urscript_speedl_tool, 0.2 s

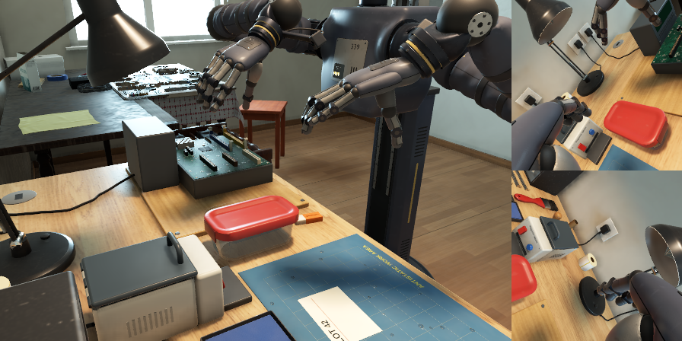R -52 180 777, -35 94 0, -51 -19 -84, 96, tips 15 -12 123, 21 106 124, 4 106 125, -13 107 122, -28 104 102. L 149 194 604, -16 99 4, 98 17 -10, 96, tips 15 24 116, 21 -116 117, 4 -118 117, -13 -121 113, -28 -116 94. Camera 408, 0 38 92, 100 1 0

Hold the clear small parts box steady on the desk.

speedl(in_tool([0.152, -0.050, 0.039, -0.33, -0.26, -0.58]), a=5) # right
rq_move(0) # right
set_thumb([0.000, 0.000, 0.000]) # right
set_index([0.000, 0.000, 0.000]) # right
set_middle([0.000, 0.000, 0.000]) # right
set_ring([0.000, 0.000, 0.000]) # right
set_little([0.000, 0.000, 0.000]) # right
speedl(in_tool([0.029, -0.102, 0.089, 0.07, 0.02, 0.68]), a=5) # left
rq_move(0) # left
set_thumb([0.000, 0.013, -0.004]) # left
set_index([0.000, -0.018, -0.007]) # left
set_middle([0.000, -0.009, 0.001]) # left
set_ring([0.000, 0.000, 0.000]) # left
set_little([0.000, 0.000, 0.000]) # left
